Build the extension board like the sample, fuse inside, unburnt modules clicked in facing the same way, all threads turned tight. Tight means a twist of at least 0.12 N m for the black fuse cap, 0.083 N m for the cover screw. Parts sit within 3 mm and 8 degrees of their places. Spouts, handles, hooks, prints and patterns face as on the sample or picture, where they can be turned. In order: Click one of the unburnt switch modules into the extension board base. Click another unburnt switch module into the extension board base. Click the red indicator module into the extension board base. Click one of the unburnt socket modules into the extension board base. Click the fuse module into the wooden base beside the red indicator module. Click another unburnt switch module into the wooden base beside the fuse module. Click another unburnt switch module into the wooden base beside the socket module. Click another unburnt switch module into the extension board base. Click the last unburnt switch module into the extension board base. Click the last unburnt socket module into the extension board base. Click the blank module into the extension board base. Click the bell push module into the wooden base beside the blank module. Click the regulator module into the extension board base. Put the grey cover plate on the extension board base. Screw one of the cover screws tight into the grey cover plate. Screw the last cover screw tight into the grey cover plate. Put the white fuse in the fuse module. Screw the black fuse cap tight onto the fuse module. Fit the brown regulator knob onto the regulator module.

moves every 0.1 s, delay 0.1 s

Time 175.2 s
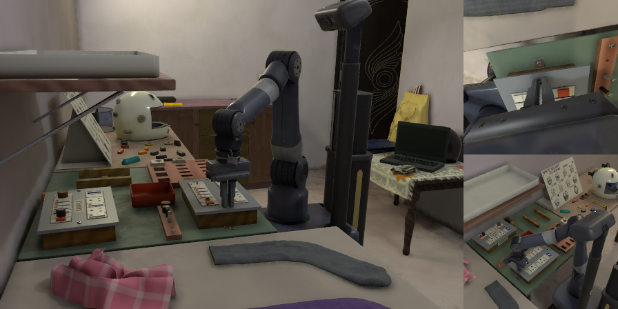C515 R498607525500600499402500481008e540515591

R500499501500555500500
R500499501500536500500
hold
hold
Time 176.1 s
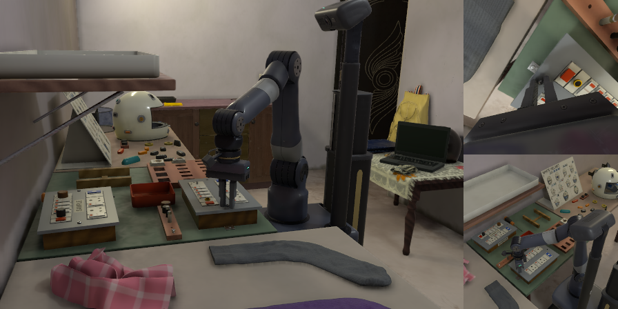C515 R498607525500600499406500534015e540515591

R500500501500487500500
R500500501500463500500
R500500501500446500500
R500499501500442500500
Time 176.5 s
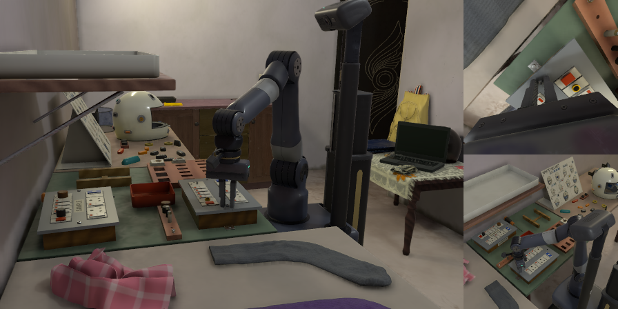C515 R498607525500600499400500499015e540515591

R500499501500440500500
R500499500500440500500
R500500500500441500500
R500500501500441500500
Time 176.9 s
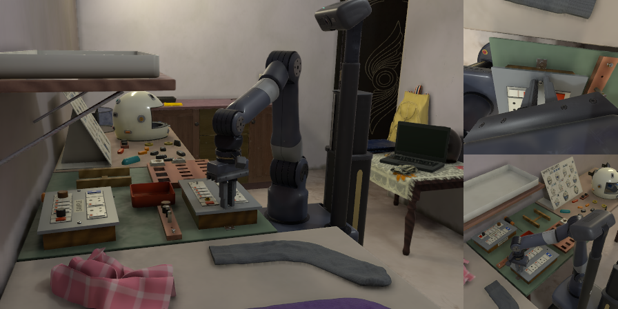C515 R498607525500600499439500421015e540515590

R500499501500441500500
R500499501500440500500
R500500501500440500500
R500500501500440500500
